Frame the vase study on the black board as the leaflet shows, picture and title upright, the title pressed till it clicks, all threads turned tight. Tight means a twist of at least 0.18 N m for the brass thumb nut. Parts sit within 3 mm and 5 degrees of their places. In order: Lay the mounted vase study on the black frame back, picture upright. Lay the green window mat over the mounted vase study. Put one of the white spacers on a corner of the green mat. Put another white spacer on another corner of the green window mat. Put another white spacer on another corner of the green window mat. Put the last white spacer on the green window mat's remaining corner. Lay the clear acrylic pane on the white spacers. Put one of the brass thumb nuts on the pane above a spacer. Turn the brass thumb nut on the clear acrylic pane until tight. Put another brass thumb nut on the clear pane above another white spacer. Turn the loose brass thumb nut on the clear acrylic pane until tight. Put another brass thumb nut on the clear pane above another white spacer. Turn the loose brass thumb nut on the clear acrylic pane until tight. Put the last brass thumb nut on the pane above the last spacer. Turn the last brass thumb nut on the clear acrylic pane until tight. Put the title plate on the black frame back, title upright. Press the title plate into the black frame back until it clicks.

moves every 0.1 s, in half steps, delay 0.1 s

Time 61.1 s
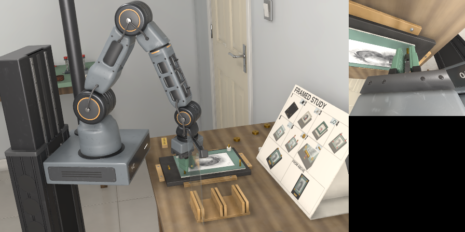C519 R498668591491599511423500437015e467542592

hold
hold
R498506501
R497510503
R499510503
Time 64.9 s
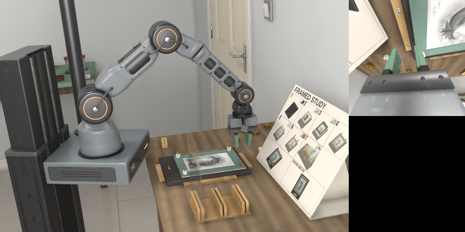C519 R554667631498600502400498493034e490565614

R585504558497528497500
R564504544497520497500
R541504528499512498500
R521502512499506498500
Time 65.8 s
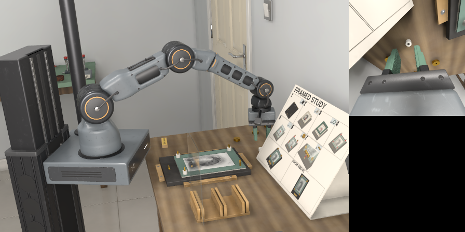C519 R569667641500600499400500510034e496579620

R500510500
R497524499
R496538500
R496546500
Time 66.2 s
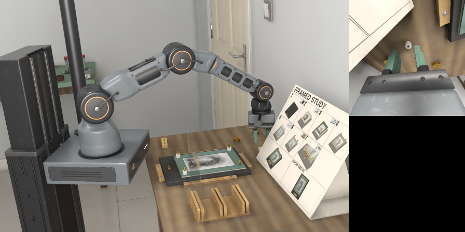C519 R569672641500600499400500510034e497582620

R496542500
R498534501
R498522501
R500512500
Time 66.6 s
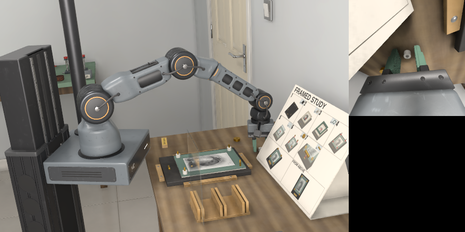C519 R568680641500600499400500510034e499586621

hold
R500506500
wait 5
R500504500500502500466
R500502500
R500502500500500500500
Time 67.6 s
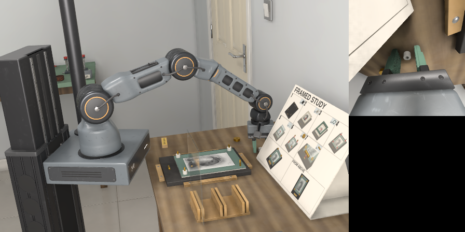C519 R568680641500600500401500510034e499586621

hold
hold
hold
hold
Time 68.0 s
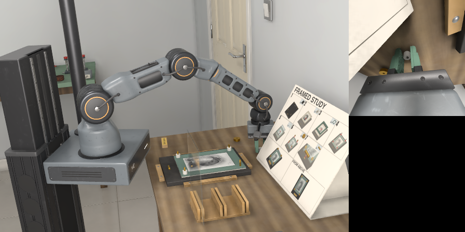C519 R568680641500600500401500510014e499586621

hold
R500482500
R499462498500502500500
R493442490500510500500
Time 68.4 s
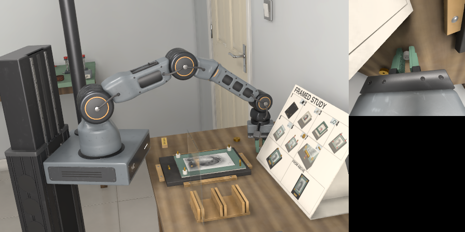C519 R568676641500600500401500511014e498583620

R488434479500522500500
R478448462500542500500
R466470445501560502500
R460486437501570502500
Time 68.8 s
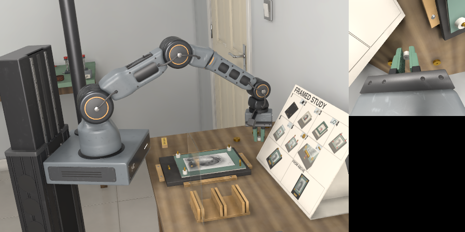C519 R564666635500600500406500534014e493570616

R458492431500576500500
R457494429498580501500
R457494429498580501500
R458496431500578500500
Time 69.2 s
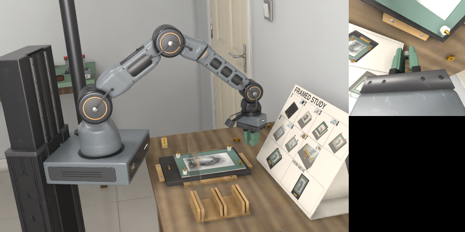C519 R555664620500600500441500581014e488561608

R458496431500576500500
R462500436501572502500
R466504443501564502500
R476510461498544501500
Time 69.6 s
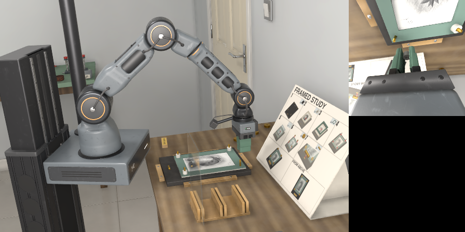C519 R546663605500600501493499600014e484555601

R486512478498524501500
R496508491500510500500
R499504498
hold
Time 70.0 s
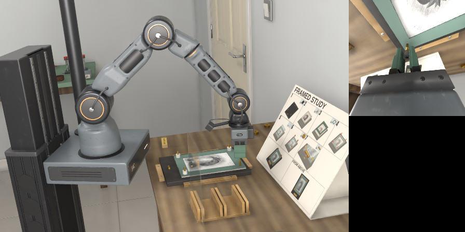C519 R544665601500600500510500599014e484555600

hold
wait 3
R501506502
R501510502
R501512502
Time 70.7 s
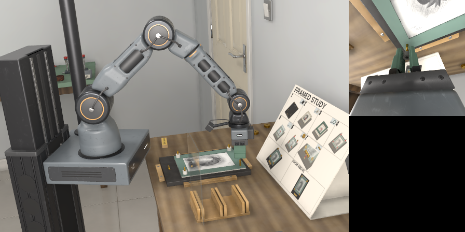C519 R544666601500600500510500600014e484556600

R500512500
R500510500
R500508500
R500506500
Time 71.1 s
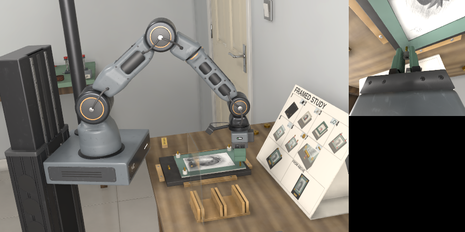C519 R544669601500600500510500600014e486557600

hold
hold
hold
R502504499
R504510498
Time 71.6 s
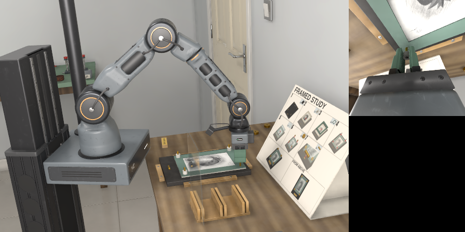C519 R544670601500600500510500600014e486558600

R502510499
R498504501
R496502502
R496504502
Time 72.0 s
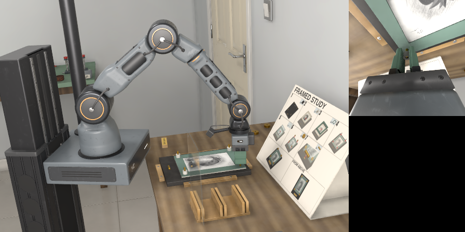C519 R544671601500600500510500600014e486558600

R498506501
R500508500
R502514499
R502516499
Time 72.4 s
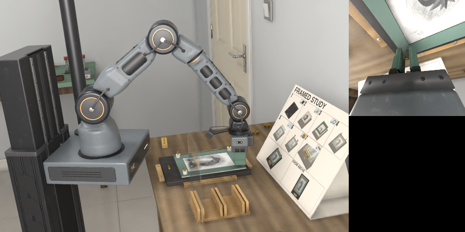C519 R544672601500600500510500600014e488560600

R500510500
hold
hold
R500500500500500500512
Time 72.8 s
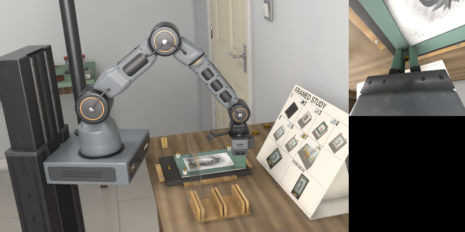C519 R544674601500600500510500600014e488560600

hold
hold
hold
hold
hold
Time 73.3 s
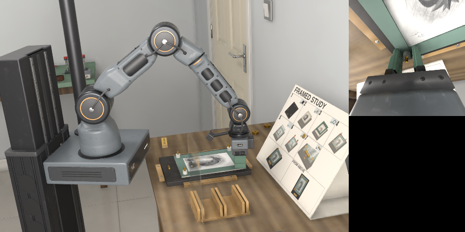C519 R544674601500600500510500600026e488560600

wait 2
R499484498498500501512
R497466497496496500500
R487452491488484499500
R474450481476472500500
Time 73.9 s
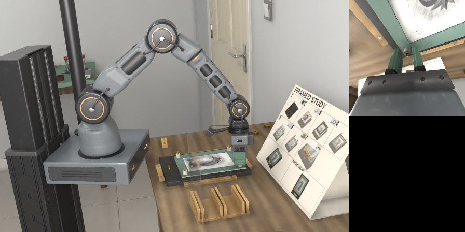C519 R542668600500600495504504600033e484556601

R458462471463458501500
R449474464451448504500
R443480462447444509500
R442482460445444514500
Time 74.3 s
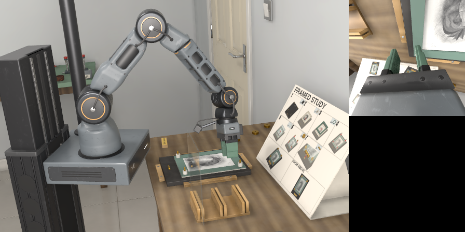C519 R530660591506591459464540584038e476548605

R442482460444446521500
R443480460442448526500
R443478462441452531500
R441478463441458535500
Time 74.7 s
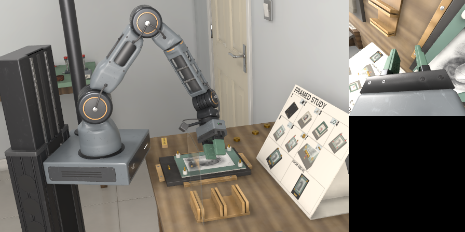C519 R520656584511571430432556547038e473547610

R442478463440462538500
R441478463438466543500
R442476465437474546500
R443476466440478547500
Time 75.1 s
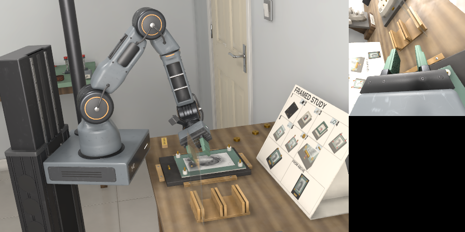C519 R507651576515537408409542502038e477551615

R444478468443484548500
R447478471445490544500
R462484480458494532500
R475490487472498521500
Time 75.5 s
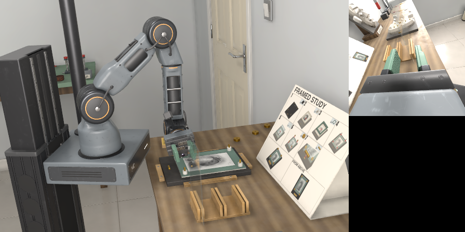C519 R496647570518504402402507482038e485560618

R486494493487500510500
R495498498
hold
hold
hold
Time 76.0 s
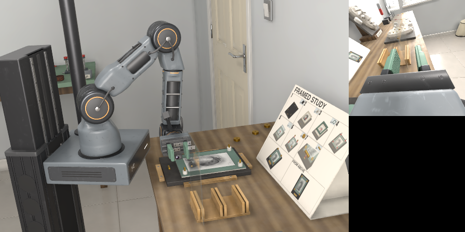C519 R494646569518499402402502482038e486562618

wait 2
R507500492
R517500484
R525500473501500502500
R527500463
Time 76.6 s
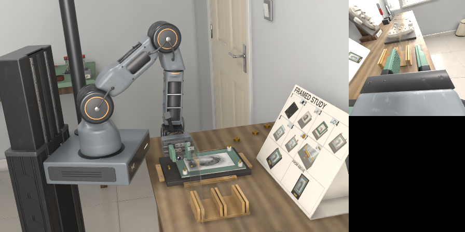C519 R497646567518499402402502482038e487561614

R522502461
R514502463
R507500473500500500500
R505500482
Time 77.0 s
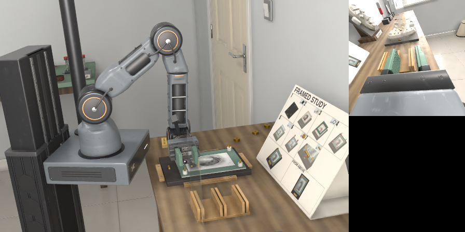C519 R501646559517499402402501483038e489562607

R503500492
hold
hold
R498500501500500500462
hold
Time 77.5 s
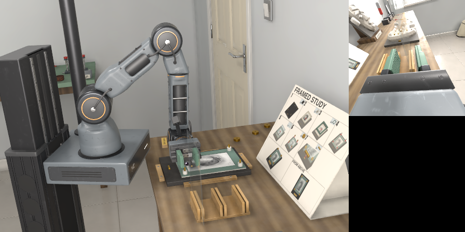C519 R502646557517499402402501483038e489562606

hold
hold
hold
hold
hold
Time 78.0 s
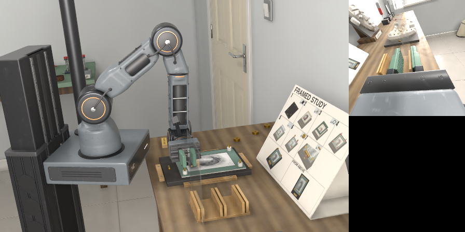C519 R502646557517499402402501483012e489562606

hold
hold
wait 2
R499498498
R499486498
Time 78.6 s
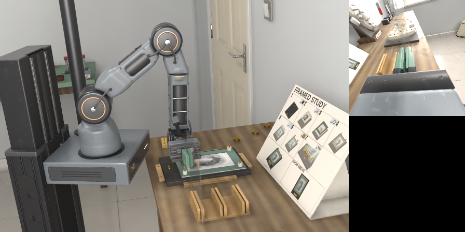C519 R502646557517500402402501483002e489561606

R500472500
R500452504
R498438510498500501500
R492438532497500508500
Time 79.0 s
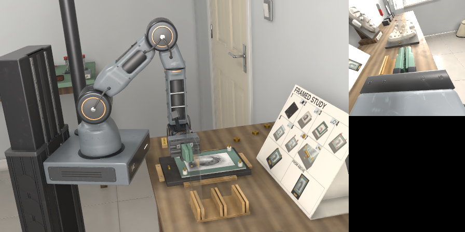C519 R502638558517500401401501483002e481552606

R489450558496500515500
R488464585496500520500
R485474603494500525500
R484482610493500527500
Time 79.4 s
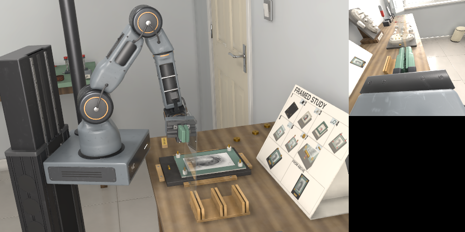C519 R499628572517500401402488483002e470546617

R488488611494500531500
R502502602495500542500
R518518593493500553500
R533534588495498566500
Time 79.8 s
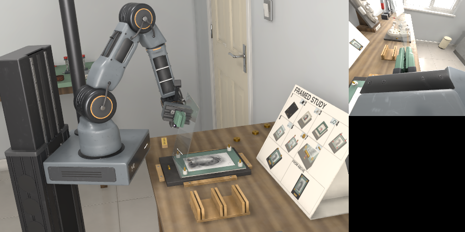C519 R498627596517501401410460484002e466548629

R544542583495496572500
R549546579496494574500
R548548577496494574500
R549550579495494577500
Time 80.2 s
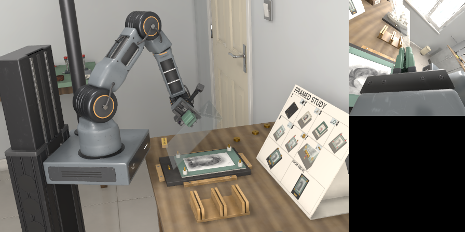C519 R507636614517507402444419484002e471558640

R548552577496492574500
R540558565498492563500
R531560550497492547500
R519552529498494529500
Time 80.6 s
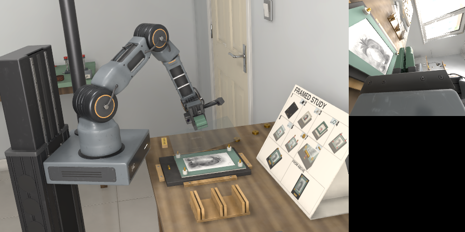C519 R516648630516513402491402485002e476571648

R508540512499498513500
R502522504500500504500
hold
R502502499
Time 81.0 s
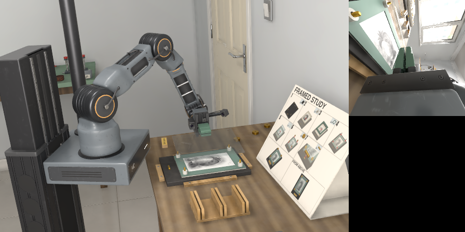C519 R517655633516515402501401485002e477575650

hold
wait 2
R500498500498500501500
hold
hold
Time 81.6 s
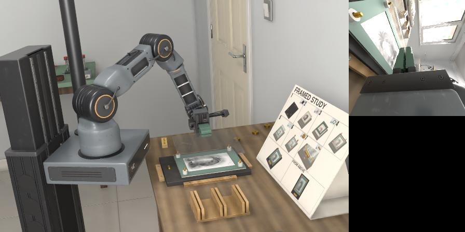C519 R518655632516514402501401486002e478576650

R499518498493500499500
R499534498488500499500
R500536500491498500500
R500532500496498500500
